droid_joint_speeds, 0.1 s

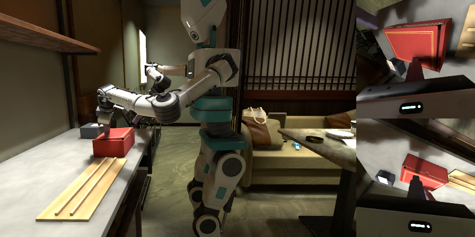R joints 92 11 -104 119 52 -93 104, 438 -12 143, 60 -5 -80, -9 99 -12, 0. L joints 57 33 -59 84 81 -65 38, 568 57 107, 20 -58 -79, 8 81 -58, 0. Torso joints 388. Base. Camera 303 1023 373, -9 -97 -21, -100 9 1

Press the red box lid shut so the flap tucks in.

[0.25, 0.31, -0.47, 0.43, -0.48, 0.18, -0.31, 0.99, -0.03, -0.01, -0.01, -0.03, -0.01, 0.03, -0.03, 0.99, 0.006, 0.000, 0.000, 0.00]
